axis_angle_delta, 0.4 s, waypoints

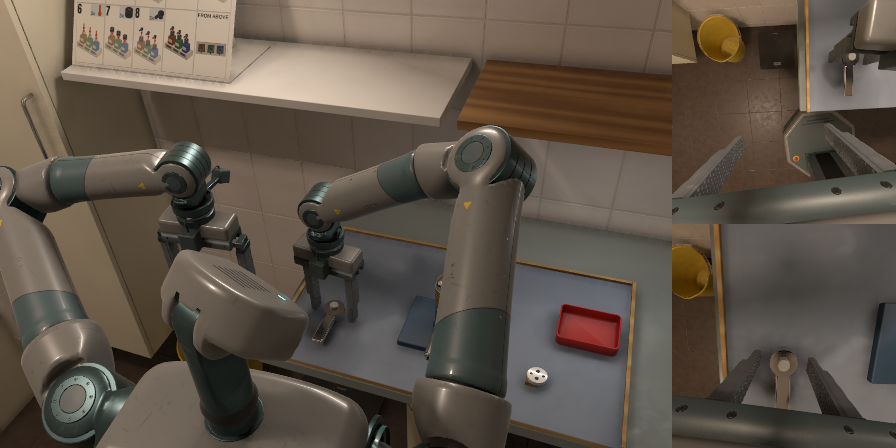R 523 51 34, 0 0 -100, -21 -98 0, 74. L 401 228 175, 0 0 -100, 0 -100 0, 128. Camera -311 -288 965, 73 28 -62, 29 -95 -8

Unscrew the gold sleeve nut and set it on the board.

right position: 0.1 -3.4 6.3; rotation: 0.00 -0.01 -1.00 37.2
left position: 0.0 0.0 0.0; rotation: 0.63 -0.77 0.00 0.1
